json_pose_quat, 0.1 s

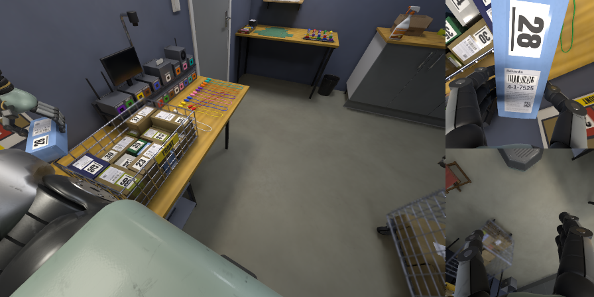R 438 -303 395, 0 0 -100, 48 88 0, 126, tips 0 -75 145, 23 74 147, 0 74 147, -23 74 147. L 187 778 241, 0 1 -100, -89 46 0, 72, tips 0 47 145, 23 -43 147, 0 -43 146, -23 -43 146. Base. Head 29 49. Camera 121 40 614, 58 32 -75, 48 -88 0
{"right": {"position": [0.438, -0.303, 0.395], "rotation": [0.002, -0.248, -0.969, 0.000], "gripper": 0.126, "thumb": [0.000, -0.075, 0.145], "index": [0.023, 0.074, 0.147], "middle": [0.000, 0.074, 0.147], "ring": [-0.023, 0.074, 0.147]}, "left": {"position": [0.187, 0.778, 0.241], "rotation": [0.004, -0.518, 0.856, 0.002], "gripper": 0.072, "thumb": [0.000, 0.047, 0.145], "index": [0.023, -0.043, 0.147], "middle": [0.000, -0.043, 0.146], "ring": [-0.023, -0.043, 0.146]}, "base": [0.000, 0.000, 0.000], "head": [0.500, 0.849]}

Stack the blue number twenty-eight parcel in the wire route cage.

{"right": {"position": [0.438, -0.304, 0.395], "rotation": [0.002, -0.248, -0.969, -0.001]}, "left": {"position": [0.234, 0.750, 0.242], "rotation": [0.003, -0.410, 0.912, 0.001], "gripper": 0.057, "thumb": [0.000, 0.032, 0.143], "index": [0.023, -0.036, 0.146], "middle": [0.000, -0.035, 0.146], "ring": [-0.023, -0.035, 0.146]}}
